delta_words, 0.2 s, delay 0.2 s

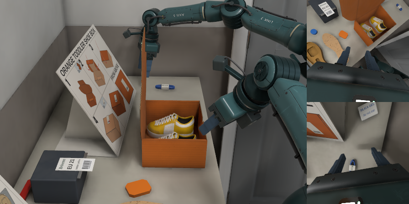R -35 586 1345, -16 99 -5, -26 0 96, 78. L 133 429 690, -39 79 47, 77 0 64, 46. Base. Camera 655, 0 48 88, 100 0 0

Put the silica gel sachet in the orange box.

R right 0 tipaway 0 L away 1 B531440544
